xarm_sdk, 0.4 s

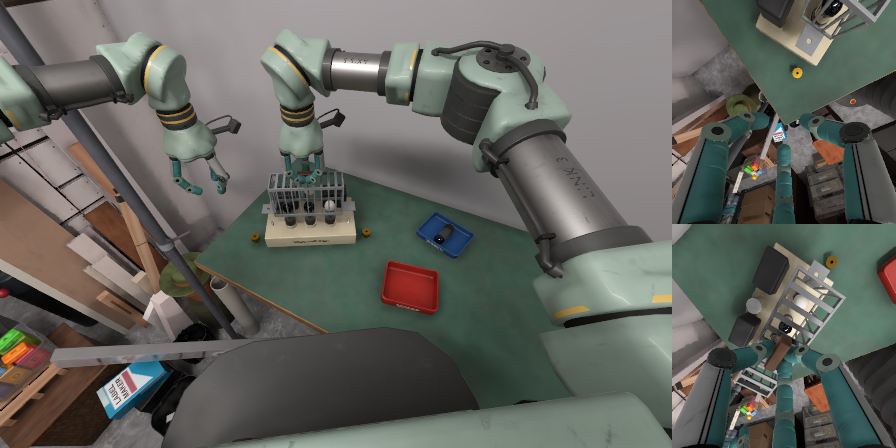R 567 14 221, 10 -1 -100, -99 5 -10, 8, tips 0 -20 147, 5 5 146, -6 5 145. L 571 229 214, 0 0 -100, -55 -83 0, 41, tips 0 29 147, 25 -14 147, -25 -14 147. Base. Head -6 50. Camera 95 -3 609, 64 -7 -77, -11 -99 0
right.set_servo_cartesian([567.1, 13.7, 220.8, -174.3, -0.2, -92.8])
right.set_gripper_position(46)
right.move_thumb(0.0, -20.4, 146.6)
right.move_index(5.3, 4.8, 145.7)
right.move_middle(-6.3, 4.8, 145.4)
left.set_servo_cartesian([570.9, 229.1, 214.2, -179.8, -0.1, -33.7])
left.set_gripper_position(248)
left.move_thumb(0.0, 28.8, 146.8)
left.move_index(25.0, -14.2, 146.7)
left.move_middle(-24.7, -14.4, 146.9)
base.move(0.0, 0.0, 0.0)
head.move(-6.2, 50.1)

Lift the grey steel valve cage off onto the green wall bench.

right.set_servo_cartesian([569.0, 13.3, 256.0, -174.5, -0.2, -92.8])
right.set_gripper_position(3)
right.move_thumb(0.0, -9.0, 141.7)
right.move_index(-6.7, -3.8, 137.7)
right.move_middle(4.3, -2.2, 138.2)
left.set_servo_cartesian([573.3, 228.3, 212.6, -179.8, 0.0, -33.6])
left.move_index(25.2, -14.2, 146.7)
left.move_middle(-24.8, -14.4, 146.9)
base.move(-0.1, 0.1, 0.0)
